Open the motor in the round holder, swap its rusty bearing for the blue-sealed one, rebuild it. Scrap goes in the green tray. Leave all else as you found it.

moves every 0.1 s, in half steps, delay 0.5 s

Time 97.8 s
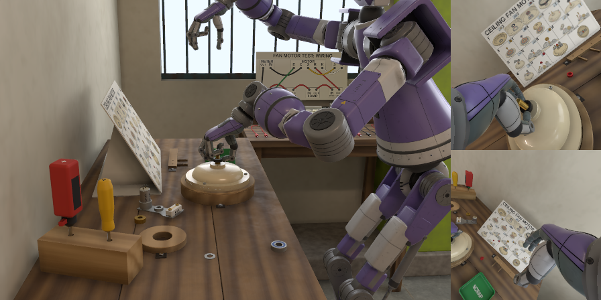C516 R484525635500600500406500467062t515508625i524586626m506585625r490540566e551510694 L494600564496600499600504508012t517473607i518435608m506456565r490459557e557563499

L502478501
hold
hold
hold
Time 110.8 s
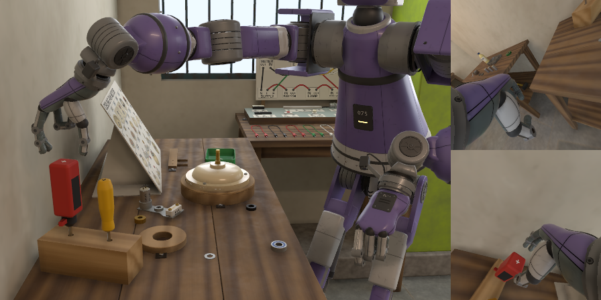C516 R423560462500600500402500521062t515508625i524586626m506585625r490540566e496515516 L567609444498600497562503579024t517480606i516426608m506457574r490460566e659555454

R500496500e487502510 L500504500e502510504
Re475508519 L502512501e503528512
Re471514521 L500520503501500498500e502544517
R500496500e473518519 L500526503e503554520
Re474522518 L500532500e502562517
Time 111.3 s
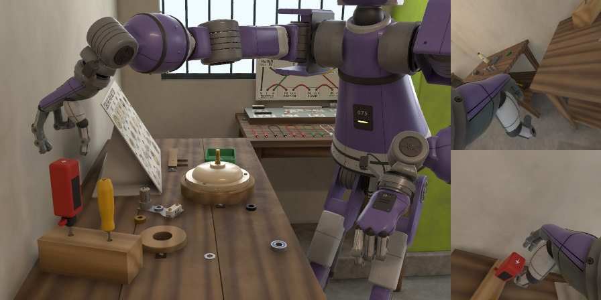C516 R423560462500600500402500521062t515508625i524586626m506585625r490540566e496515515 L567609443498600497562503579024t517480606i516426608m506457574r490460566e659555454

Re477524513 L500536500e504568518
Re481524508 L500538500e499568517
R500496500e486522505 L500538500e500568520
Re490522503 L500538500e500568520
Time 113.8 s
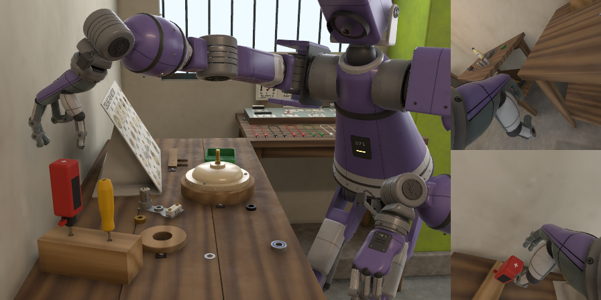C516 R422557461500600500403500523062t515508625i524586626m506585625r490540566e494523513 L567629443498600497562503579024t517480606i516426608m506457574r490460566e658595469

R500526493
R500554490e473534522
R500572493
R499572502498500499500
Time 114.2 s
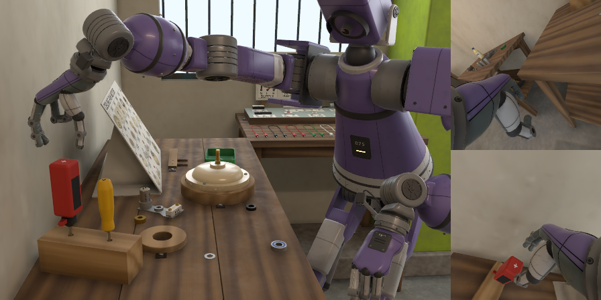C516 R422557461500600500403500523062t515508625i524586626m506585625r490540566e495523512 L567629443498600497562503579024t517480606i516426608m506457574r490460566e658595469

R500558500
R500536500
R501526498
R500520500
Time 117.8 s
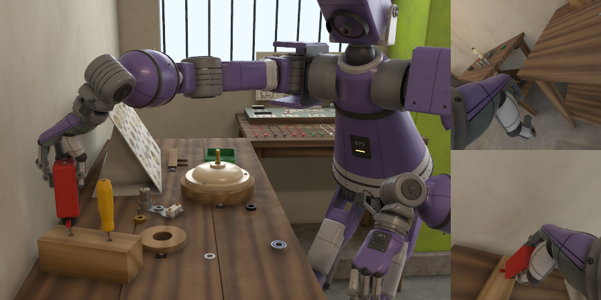C516 R422576460500600500403500523040t514512624i523564626m507570626r490541559e486535519 L567629443498600497562503579024t517480606i516426608m506457574r490460566e658595469

R499448502e551462456
R502458501e554468456
R505476504
hold
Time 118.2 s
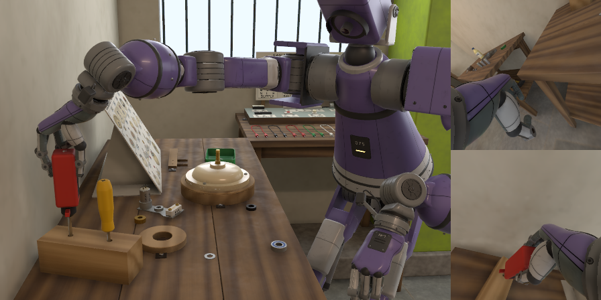C516 R422566460500600499403500523040t514512624i523564626m507570625r490543556e488530517 L567629443498600497562503579024t517480606i516426608m506457574r490460566e658595469

R499496502
hold
hold
hold
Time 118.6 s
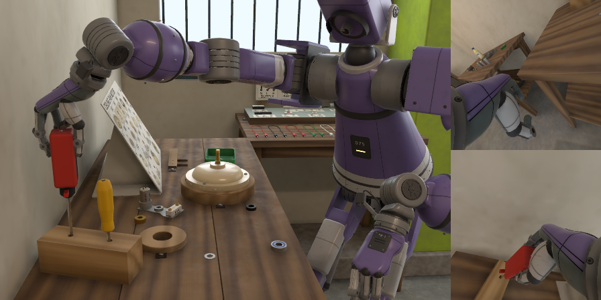C516 R423560460500600499403500523040t514512624i523564626m507570625r490543555e497524510 L567630443498600498562503579024t517480606i516426608m506457574r490460566e658595469

R501502498e481506515
R503504500503500500500e474508520
Re481506515
Rt506545486
hold
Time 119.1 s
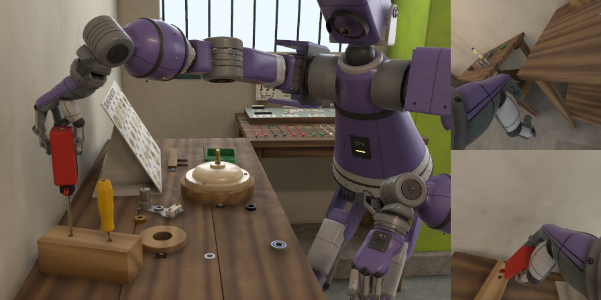C516 R422560460500600499403500523040t514512624i523564626m507570625r490543555e498524510 L567629443498600497562503579024t517480606i516426608m506457574r490460566e658595469

hold
hold
hold
R500496500
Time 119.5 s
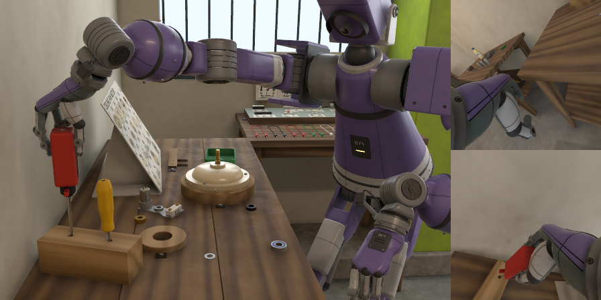C516 R423560460500600501403500523040t514512624i523564626m507570625r490543555e494525512 L567629443498600497562503579024t517480606i516426608m506457574r490460566e658595469

R500494500
hold
hold
hold
R503492502e473506525 L500472500
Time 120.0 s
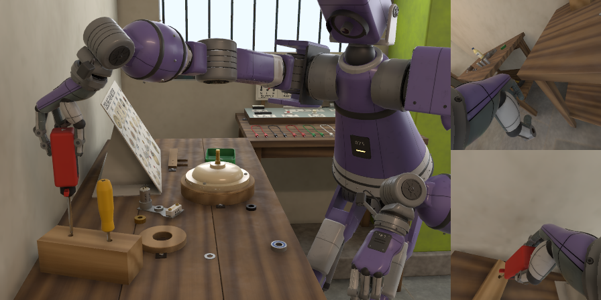C516 R423560460500600501403500523040t514512624i523564626m507570625r490543555e495525512 L567629443498600497562503579024t517480606i516426608m506457574r490460566e658595469

R508484509e451506548 L500444500
R511474521 L500422500
R516472528 L500416500
R520476530 L502424501
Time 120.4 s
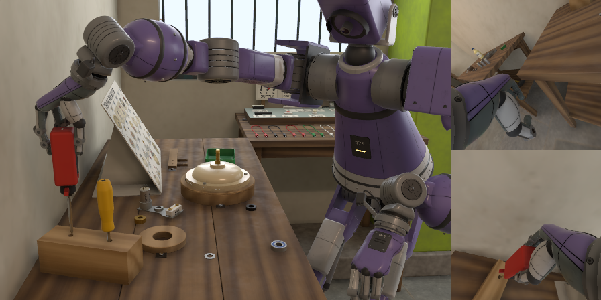C516 R423560460500600500403500523040t515512624i523564626m507570625r490543555e496524511 L567629443498600497562503579024t517480606i516426608m506457574r490460566e658595469

R518476532 L500440500
R515482529t504545486 L499466502
R511490521e483494532 Le490498493
R507496510
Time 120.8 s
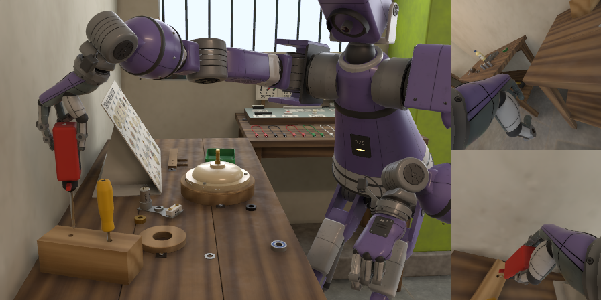C516 R424556463500600501403499523040t515512624i523564626m507570625r490543555e485525522 L567617443498600497562504579023t517480606i516426608m506457574r490460566e655592464

R503496502
hold
hold
R500496500
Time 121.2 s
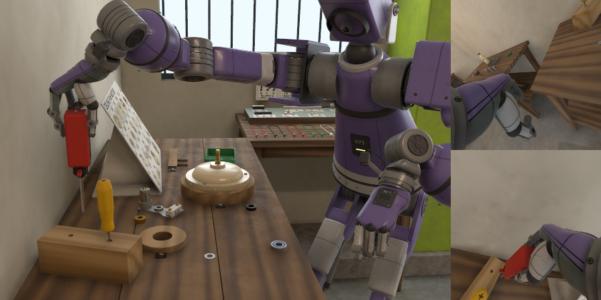C516 R428552469500600500403500523040t515512624i523564626m507570625r490543555e479526531 L567607444498600497562503579023t517480606i516426608m506457574r490460566e652590460

R500484500e502484501 L501488498e493504502
R502468501499500502500e505462504 L501472498499500502500e490496510
R502448501e509444505 L500454500e487484513
R502436501e514434501 L500442500497500500500e483472512
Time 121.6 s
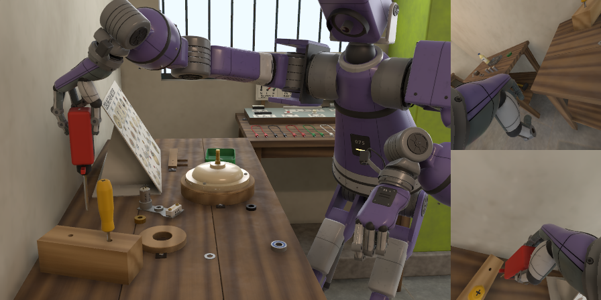C516 R428552469500600501403500523040t515512624i523564626m507570625r490543555e479525531 L567607444498600497562503579023t517480606i516426608m506457574r490460566e652590460

R502444501e515440497 L500448500e486468512
R500448500e515442497 L498450499e490464513
R500454500500500500500e515446497 L500456500e496462515
R500458500t503545486e518448496 L502460501e497464518
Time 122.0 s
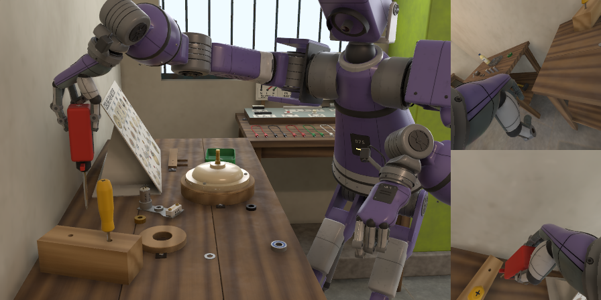C516 R428548469499600500403499523040t515512624i523564626m507570625r490543555e480518532 L567603443497600497562504579023t517480606i516426608m506457574r490460566e650589462

R500468500e519452495 L502468501e500466523
R498490499501500498500e515468494 L502486501503500500500e502476527
R500506497 L502502501e501494518
hold
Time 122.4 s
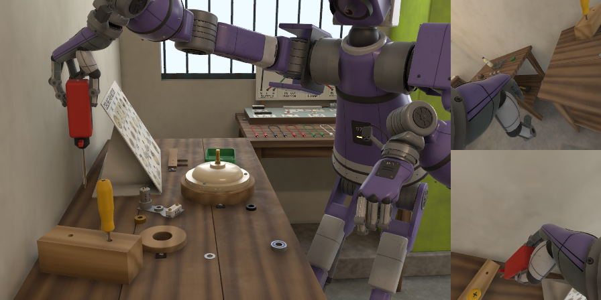C516 R429536470499600500403499523040t515512624i523564626m507570625r490543555e484506531 L567592443497600496562505579023t517480606i516426608m506457574r490460566e648582464

hold
hold
R506494502
R534500496500492500500
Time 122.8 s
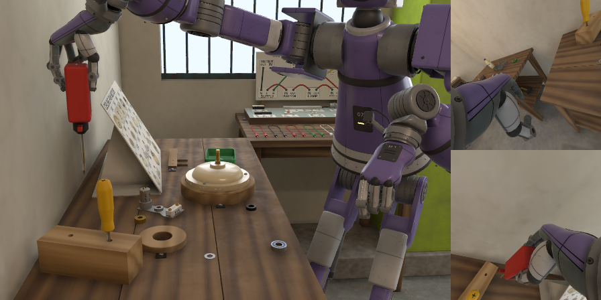C516 R428532469500600500403500523039t513512624i523564626m507570626r490543555e487499530 L567587443498600497562503579023t517480606i516426608m506457574r490460566e648577469

R566506493500482500500 L500500500
R596508493498472499500
R607510492498470499500
R610512489500468497500
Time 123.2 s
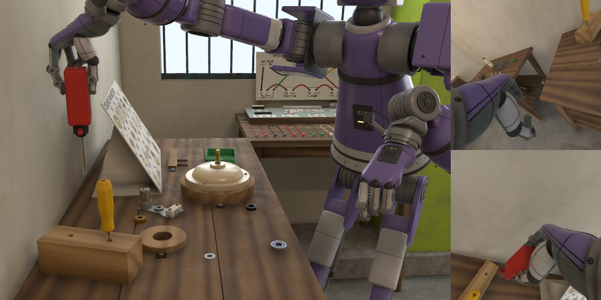C516 R429533469500600501403500523040t513512624i523564626m507570626r490543555e486500530 L567587443498600497562503579023t517480606i516426608m506457574r490460566e648578469

R598514487500468497500
R591514487500466497500
R582514485500464497500
R578514484501462498500t506544486m498478491
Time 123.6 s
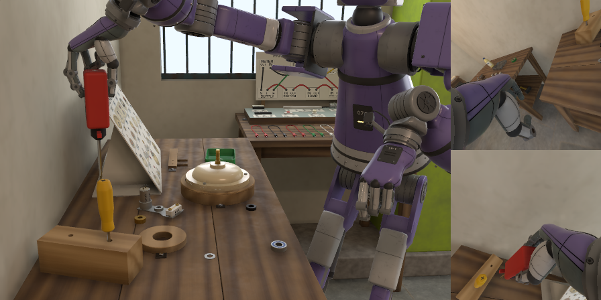C516 R443534468499600500400499509040t513512624i523564626m507570626r490543555e480501540 L567587443498600497562503579023t517480606i516426608m506457574r490460566e648578469

R577516481501462498500
R575514482500462497500
R577516481500462497500
R575514485498462499500t503544486m501480492
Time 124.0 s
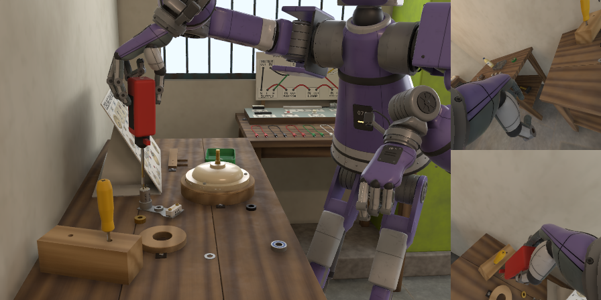C516 R463538465500600499401500486039t513512624i523564626m507570626r490543555e478502544 L567587443498600497562503579023t517480606i516426608m506457574r490460566e648578469

R577516481498462499500
R576516483498462499500
R573516483500462497500
R571516484500462497500
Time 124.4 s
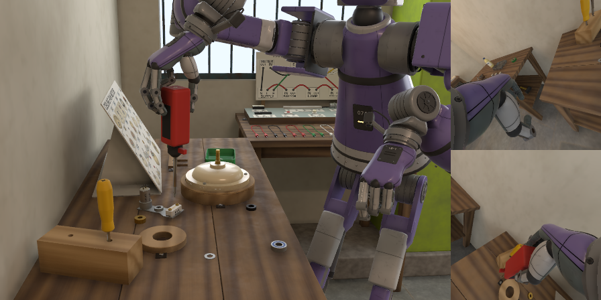C516 R479541462500600500409500459039t515513624i522564626m504569626r490543555e478504543 L567587443498600497562503579023t517480606i516426608m506457574r490460566e648578469

R565516482500464500500t501544486i498476490
R549514479500464500500
R530514480498462499500
R519514482498462499500i495478491
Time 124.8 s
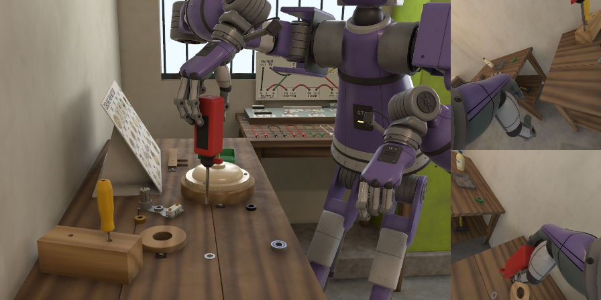C516 R495545458501600499423500436039t515513624i522564626m504569626r490543555e479506541 L567587443498600497562503579023t517480606i516426608m506457574r490460566e648578469

R513512483498466499500
R510506487498478499500
R504502495
hold
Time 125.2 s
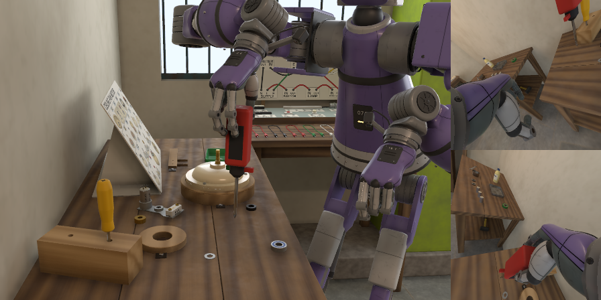C516 R507549454501600500443500418039t513513624i526563626m504570626r490543555e479509539 L567587443498600497562503579023t517480606i516426608m506457574r490460566e648578469

hold
hold
hold
Ri497476490m502479491 B498499494
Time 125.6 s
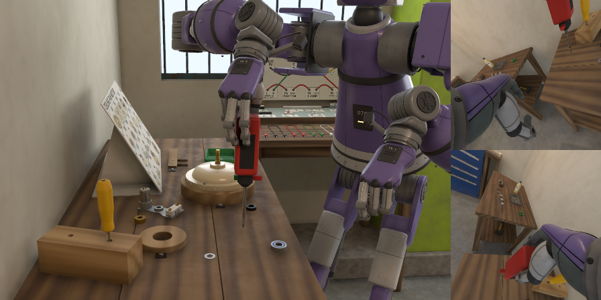C516 R510551451502600499461500408039t513513624i523564626m504570626r490543555e479511539 L567587443498600497562503579023t517480606i516426608m506457574r490460566e648578469

B495498484
B492496472
B489494461
B485492451
B482491443
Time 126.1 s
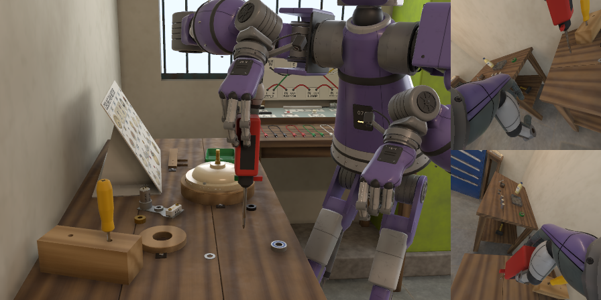C516 R509551451502600499461500408039t513513624i523564626m504570626r490543555e479511540 L567587443498600497562503579023t517480606i516426608m506457574r490460566e648578469

B480491434
B478490428
B477489423
B476489420
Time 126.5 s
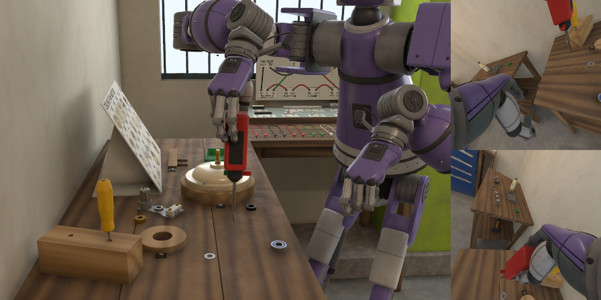C516 R501551463502600499453500412039t512513624i522564626m506570626r490543555e479511557 L558587450498600498569503573023t517480606i516426608m506457574r490460566e640578469

B476489419
B475489419
Rt506544487 B476489420
B477489423
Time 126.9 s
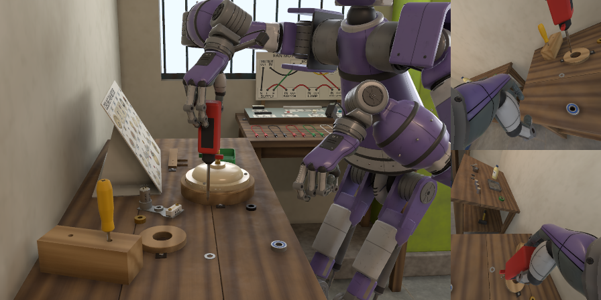C516 R488551493502600498436500423039t511513624i522564626m506570626r490543555e485511591 L541587469497600498581503558023t517480606i516426608m506457574r490460566e624578471

B479490429
L500500500500500500500 B481491436
B483492445
B486493452
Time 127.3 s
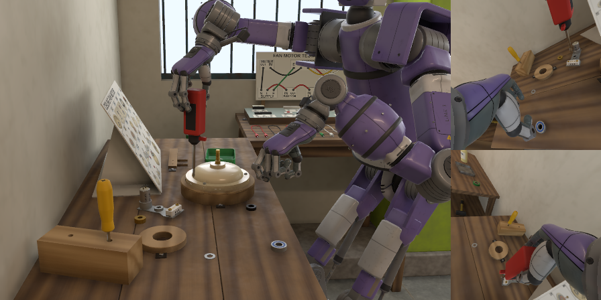C516 R479551536501600498418500442039t511513624i522564626m506570626r490543555e499511627 L524587499497600499594503535023t517480606i516426608m506457574r490460566e606578478

B489495464
B492496474
B496498486
hold
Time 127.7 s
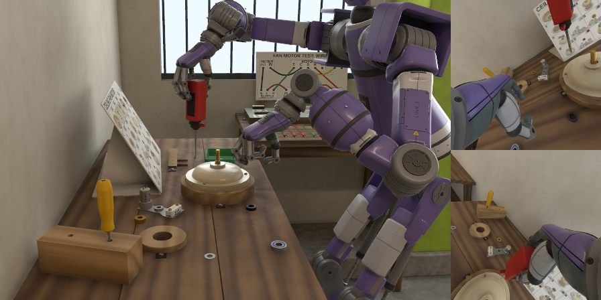C516 R479551564501600498410500457039t512512624i522564626m506570626r490543555e517511653 L517587520497600499598503518023t517480606i516426608m506457574r490460566e594578486

Rt507544487
hold
hold
hold
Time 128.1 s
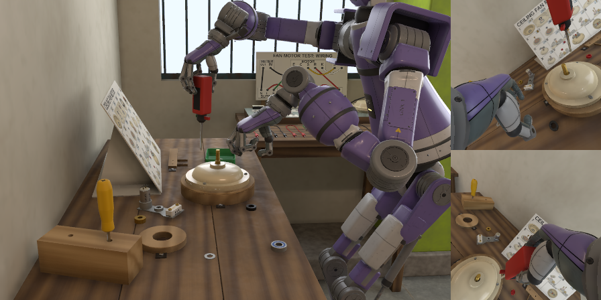C516 R482551580501600497406500466039t512512624i522564626m506570626r490543555e526511662 L516587532497600499600503508023t517480606i516426608m506457574r490460566e589578490

Lt500500501i500499502
Lt501505508i499493510
Lt501515516i498481516
Lt500526516i499475514
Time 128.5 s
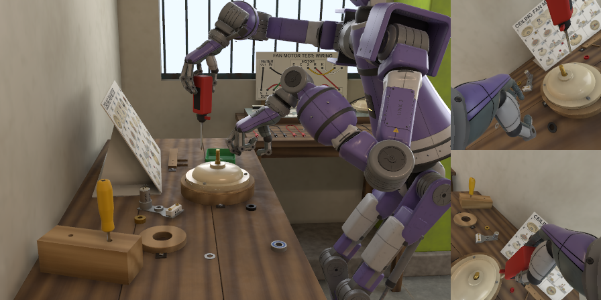C516 R482551580501600498406500466040t513512624i522564626m506570626r490543555e526511662 L515587533497600500600503508023t517480606i516426608m506457574r490460566e589578490

Lt499527508i500480506
Lt499517502i501488500
Lt498509499
Li500497499
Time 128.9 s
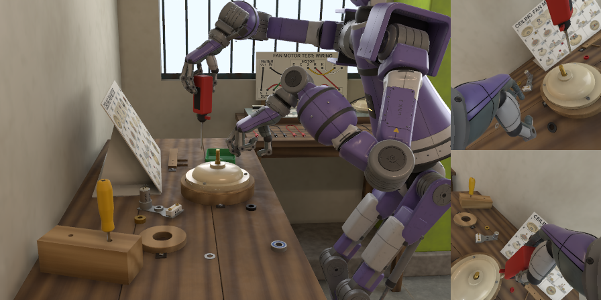C516 R482551580501600498406500467040t513512624i522564626m506570626r490543555e526511662 L515587533497600500600503508040t518489619i514412622m506457574r490460566e589578490

hold
R502498507 L492496507506506499500t500491501i500505501
R507500518501502498500 L478488519517514498500t500485501i500510501
R507502520 L468480526524520496500t500486501i500510501
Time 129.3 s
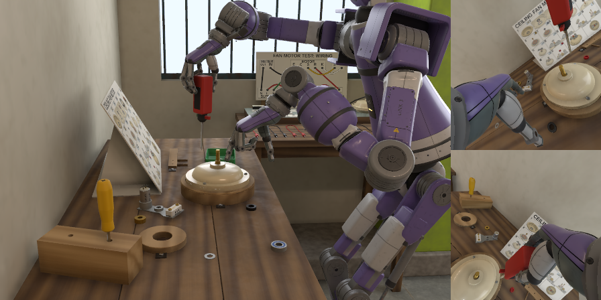C516 R482551580501600498406500467040t513512624i522564626m506570626r490543555e526511662 L515587533497600500600503508070t516511623i515395624m506457574r490460566e589578490

R504500511 L464476528526524495500t500494500i500507501
Rt504544486 L464478528528524496500t500498500i500503500
L461478528529524495500i500504500
L462478529528522496500
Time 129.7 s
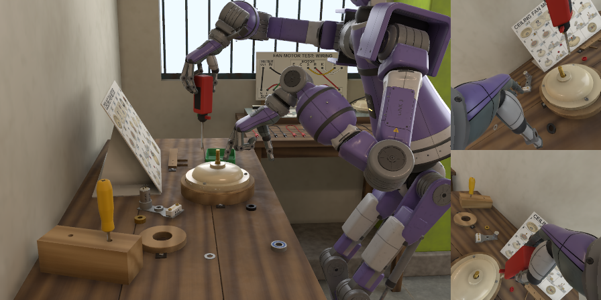C516 R482551582501600498406500467040t514512624i522564626m506570626r490543555e526511664 L513586535498600505600502503061t515504624i515400625m506457574r490460566e587578490

L462478529528524496500
L462478529528524496500
L462478529528524496500
L461480531528522496500
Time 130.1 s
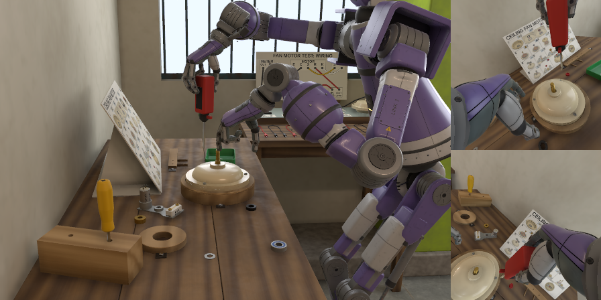C516 R483552583501600498405501467039t513512624i522564626m506570626r490543555e527511665 L505581542505596526599499484050t515497624i515409625m506457574r490460566e580577493

L462480529528522496500
R502498501 L461480531528524496500
L462480529526524495500
L461480531526522495500
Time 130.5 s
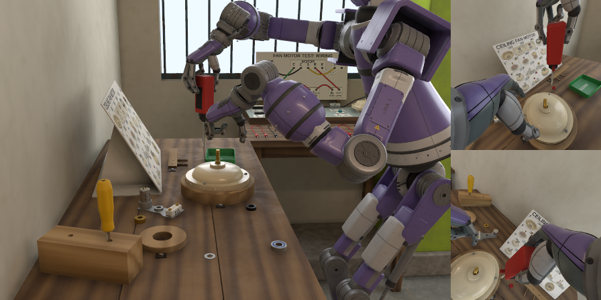C516 R483552583501600498405501467039t513512624i522564626m506570626r490543555e527511665 L498576548513590542595501469049t515497624i515409625m506457574r490460566e572575497

L461480531528522496500
L461482531528522496500
L461480531528524496500
L462480533526524495500
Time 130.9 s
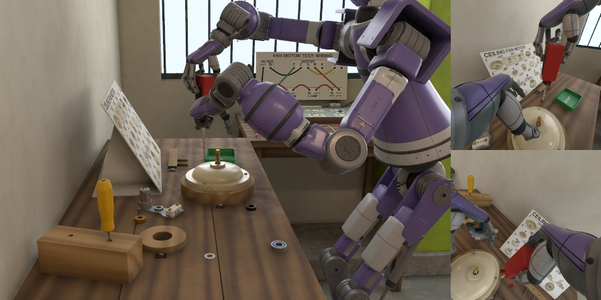C516 R483552583501600498405501467039t513512624i522564626m506570626r490543555e527511665 L491572555524580555589505454049t515497624i515409625m506457574r490460566e563573503

L462482533526524495500
R500498500 L461482531526522495500
L462482529525520497500
L470486525520516497500
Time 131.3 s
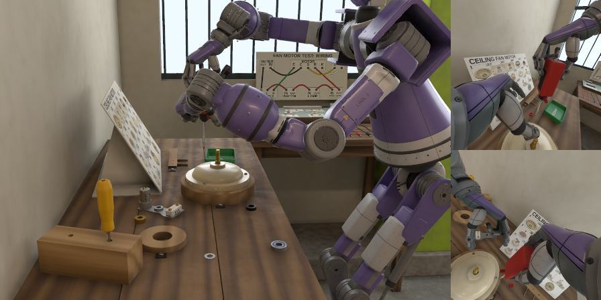C516 R483552583501600498405501467039t513512624i522564626m506570626r490543555e527511665 L483567562537566565580513441049t515497624i515409625m506457574r490460566e552567511

L486494515510508497500
L498500503
hold
hold
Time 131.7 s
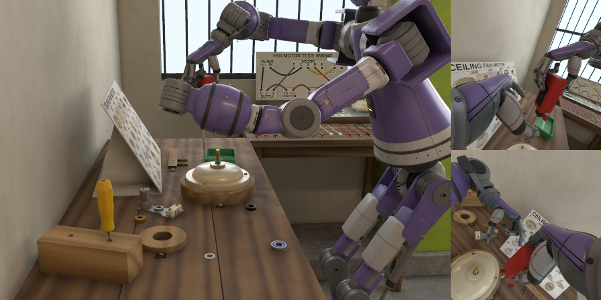C516 R483552583501600498405501467039t513512624i522564626m506570626r490543555e527511665 L475563568550552569570523432049t515497624i515409625m506457574r490460566e539554521

L500500500500500500500
L500500500
hold
hold
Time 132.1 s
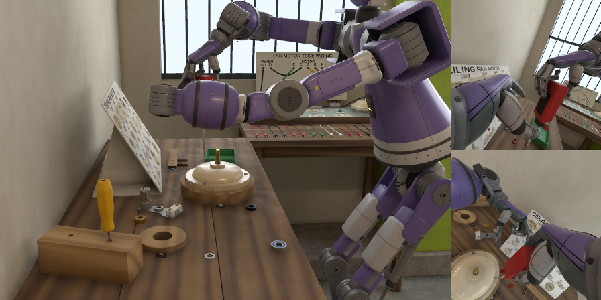C516 R483552583501600498405501467039t513512624i522564626m506570626r490543555e527511665 L474562570553548570567526431049t515497624i515409625m506457574r490460566e536549523

L518512519
L536522538
L541526545
L537522541
L529524538
L524522534
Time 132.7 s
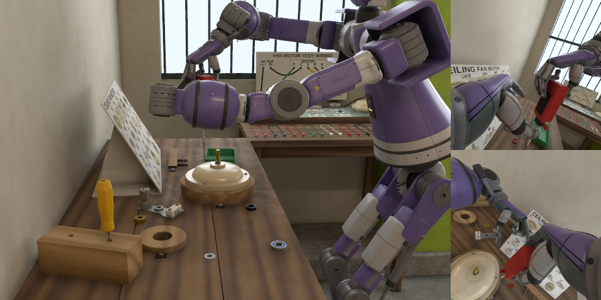C516 R483552583501600498405501467039t513512624i522564626m506570626r490543555e527511665 L474562570553548570567526431049t515497624i515409625m506457574r490460566e537551524

L515514519
hold
L500500500
hold
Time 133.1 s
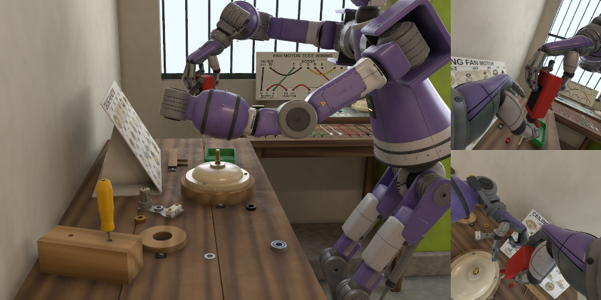C516 R483552583501600498405501467039t513512624i522564626m506570626r490543555e527511665 L482567579553548569567526431049t515497624i515409625m506457574r490460566e544564526

hold
hold
Lt500495500i500506500
L501500498
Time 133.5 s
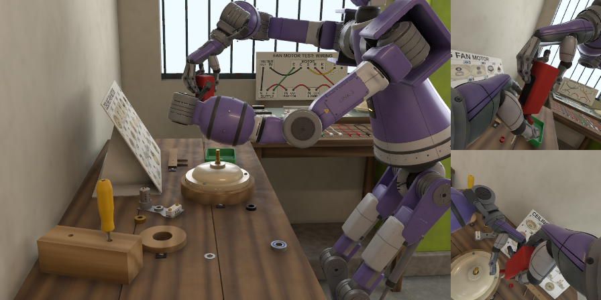C516 R483552583501600498405501467039t513512624i522564626m506570626r490543555e527511665 L484569583553548570567526431049t515497624i515409625m506457574r490460566e546566527

Lt500495500i500506500
L502500497t500495500i500506500
Lt500495500i500506500
Li500506500
Lt500496500i500505500
